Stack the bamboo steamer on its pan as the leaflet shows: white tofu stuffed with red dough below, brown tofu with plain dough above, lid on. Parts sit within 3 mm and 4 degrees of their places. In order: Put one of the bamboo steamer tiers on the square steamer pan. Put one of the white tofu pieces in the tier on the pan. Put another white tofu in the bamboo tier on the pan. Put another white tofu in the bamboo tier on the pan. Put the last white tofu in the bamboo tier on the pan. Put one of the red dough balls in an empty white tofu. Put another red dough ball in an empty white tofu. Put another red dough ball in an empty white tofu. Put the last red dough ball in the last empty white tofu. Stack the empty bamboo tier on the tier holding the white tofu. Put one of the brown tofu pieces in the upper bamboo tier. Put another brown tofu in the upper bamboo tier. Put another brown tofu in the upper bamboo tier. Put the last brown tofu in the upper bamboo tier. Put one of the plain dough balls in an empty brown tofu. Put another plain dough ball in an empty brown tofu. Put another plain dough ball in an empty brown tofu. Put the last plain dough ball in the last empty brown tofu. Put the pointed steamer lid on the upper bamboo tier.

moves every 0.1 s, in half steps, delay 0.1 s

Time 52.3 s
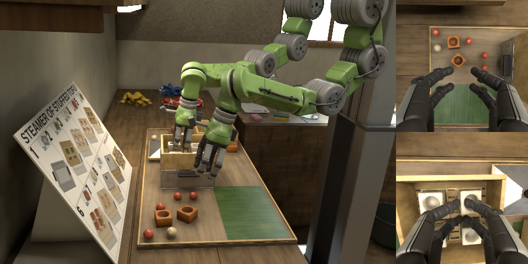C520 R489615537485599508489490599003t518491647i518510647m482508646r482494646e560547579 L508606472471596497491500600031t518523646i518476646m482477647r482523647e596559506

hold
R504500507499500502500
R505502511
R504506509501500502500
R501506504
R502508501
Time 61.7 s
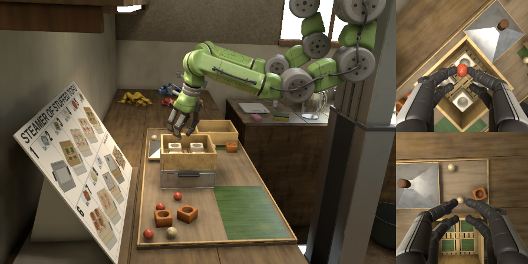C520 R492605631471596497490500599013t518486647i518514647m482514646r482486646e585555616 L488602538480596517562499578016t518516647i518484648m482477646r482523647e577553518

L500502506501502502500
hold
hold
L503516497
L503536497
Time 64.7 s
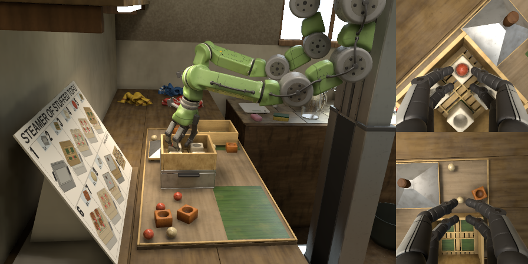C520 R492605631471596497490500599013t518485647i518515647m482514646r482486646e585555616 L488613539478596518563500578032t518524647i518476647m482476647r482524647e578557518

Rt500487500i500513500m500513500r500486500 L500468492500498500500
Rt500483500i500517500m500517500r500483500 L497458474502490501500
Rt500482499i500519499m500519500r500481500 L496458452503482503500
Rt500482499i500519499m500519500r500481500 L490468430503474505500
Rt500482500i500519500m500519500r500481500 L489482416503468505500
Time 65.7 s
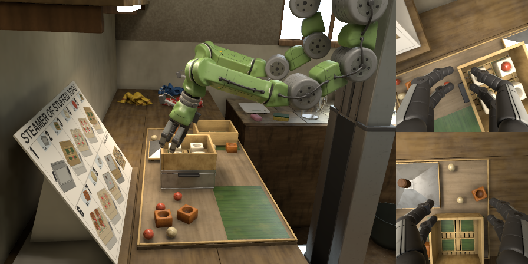C520 R492605631471596496490501599114t518435647i518565647m482565647r482435647e585555616 L482603505464593509522499598032t518524647i518476647m482476647r482523647e580557509

Rt500497500 L488518412498466509500
Rt500501500 L488522412498466509500
Rt500501500 L486522415498466509500
L486524415498466509500
L486524415498466509500
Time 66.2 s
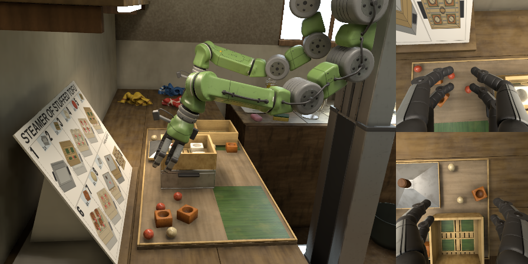C520 R492605631471596497490500599119t518433647i518567647m482567647r482433647e585555616 L477610478456590494487500599032t518524647i518476647m482476647r482523647e579559504

L486522415498466509500
L489524416496464509500
L489528416496464507500
L487534417496466507500
L485534417494468508500
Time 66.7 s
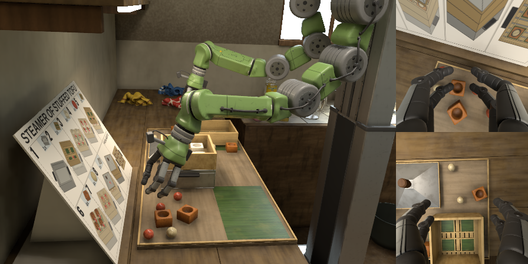C520 R492605631471596497490500599119t518433647i518567647m482567647r482433647e585555616 L473617457455587480458500591032t518524647i518476647m482476647r482523647e574558498

L488534421494468508500
L490526438496474507500
L487514456495482505500
L488504476
Lt502504501
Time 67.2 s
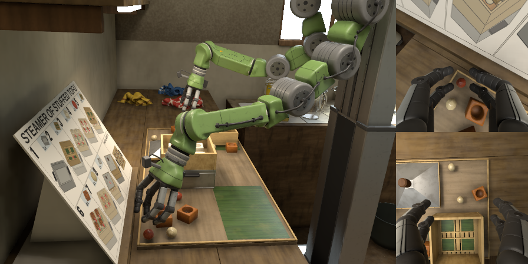C520 R492605631471596497490500599119t518433647i518567647m482567647r482433647e585555616 L472624442456584468441500581028t517520646i518476647m482476647r482523647e568557493

Lt502505501
Lt502506501
hold
Lt502507502
R499500498 Lt502507502
Lt502508502
R498502499 Lt502508502
hold
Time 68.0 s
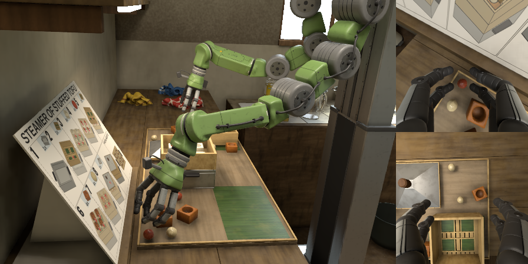C520 R492605631471596497490500599119t518433647i518567647m482567647r482433647e585555616 L473625442456584468442500581029t518521646i518476647m482476647r482523647e569557493

Lt502509503
hold
L484498496500498500500
L480512495500496500500t502509502
L478524495t502510502
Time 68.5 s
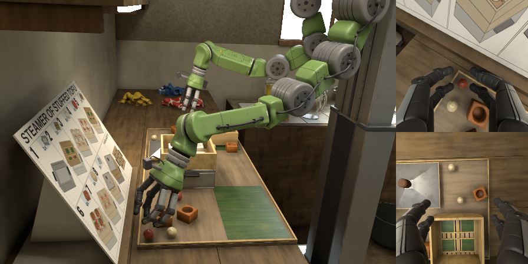C520 R492605631470595496490501599119t518433647i518567647m482567647r482433647e585555616 L473626442455584468441499581029t519521646i518476647m482476647r482523647e568557493

L476536496
R495502497 L476534496499496498500
L479520499t500509501
L484508500t500505500
hold
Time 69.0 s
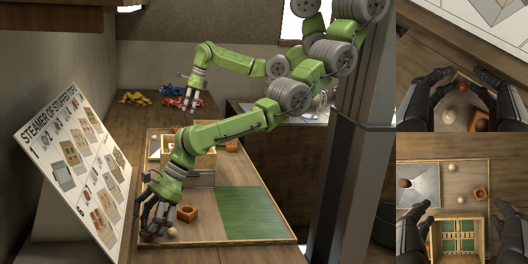C520 R492605630471596497490500599119t518433647i518567647m482567647r482433647e585556616 L471634441455583468441499580038t520530648i518476647m482476647r482523647e565556492

Lt499500499
Lt499498499
Lt499498499
L490478503t499498500
L490462503t499498500
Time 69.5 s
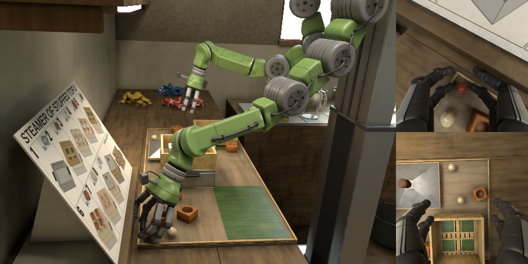C520 R492605631471596497490500599119t518433647i518567647m482567647r482433647e585556616 L471634441456584467440500580034t519526647i518476647m482476647r482523647e564556492

L490446503t499498500
L488434501t499500499
L484430500
L481444499
L479466499t501507501
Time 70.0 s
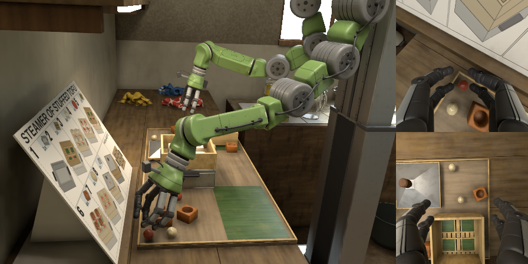C520 R493605631471595497490500599119t518433647i518567647m482567647r482433647e585555616 L472625441456583467440500580026t517518645i518476647m482476647r482523647e568557493

Lt501509502
Lt501511503
Lt501512503
Lt502514503
L479490499t502514503
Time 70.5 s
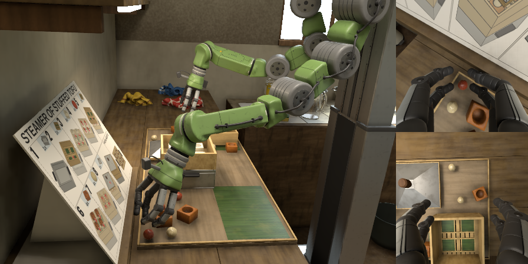C520 R492605631471596497490500599119t518433647i518567647m482567647r482433647e585556616 L472625441456584467440500580026t516518645i518476647m482476647r482523647e568556493

L476502502498500501500t502515504
L474518503t503516504
L474532503t503518504
L475538500t503521504
L473528499t502519503
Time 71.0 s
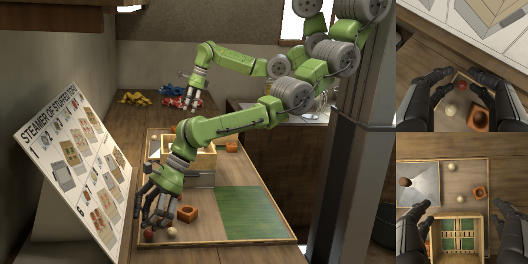C520 R493605631470595496490500599119t518433647i518567647m482567647r482433647e585556616 L472631441454583468441499581035t520527647i518476647m482476647r482523647e566556492

L475512500t501515502
L478498502t501508501
Lt500503500
Lt500499499
Lt499497499
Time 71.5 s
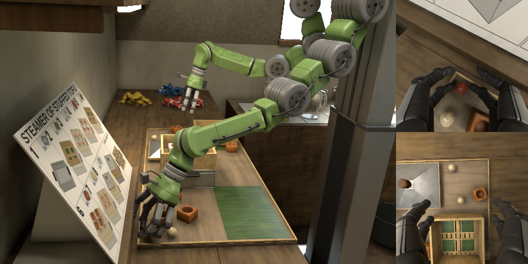C520 R492605631471596497490500599119t518433647i518567647m482567647r482433647e585556616 L470634441455583468441500581042t521534649i518476647m482476647r482523647e565556492

Lm500509500r500491500
hold
hold
Lm500505500r500495500
Lm500508499r500493499
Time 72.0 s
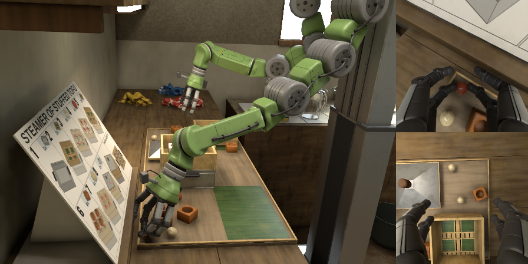C520 R492605631471596497490500599119t518433647i518567647m482567647r482433647e585556616 L470634442455583467441501581038t520530648i518476647m482482647r482518648e565556492

Lm500511498r500490498
Lm500514496r500487496
Lm500515495r500485494
Lm500516494
Lr500484494
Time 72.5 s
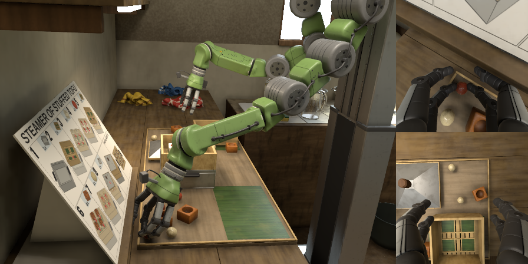C520 R492605631471596497490500599119t518433647i518567647m482567647r482433647e585556616 L470634442456583467441501581038t520530648i518476647m482483648r482517648e565556492

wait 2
L485470500502498501500
L486458504505498503500
L492436519
L500416539
L509412566m500504497r500496498
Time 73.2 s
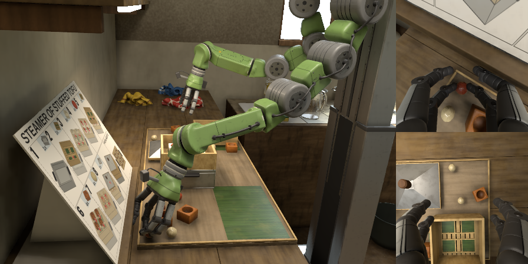C520 R492605630471596497490500599119t518433647i518567647m482567647r482433647e585556616 L472627445455583468442500581034t519526648i518476647m482483648r482517648e571559496

L518432586m500505496r500495497
L525450597m500506496r500493496
L533458597m500509495r500490495
L537458594m500512496r500488495
L541458595m500514496r500486495
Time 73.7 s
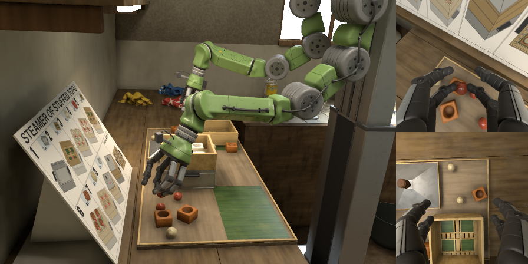C520 R491606631471596497490501599119t518433647i518567647m482567647r482433647e585556616 L479614467455583468440499580040t520532648i518476647m482482646r482517646e584563507

L542456597
L542456597
L539456595
L537458596501500496500
L538462598
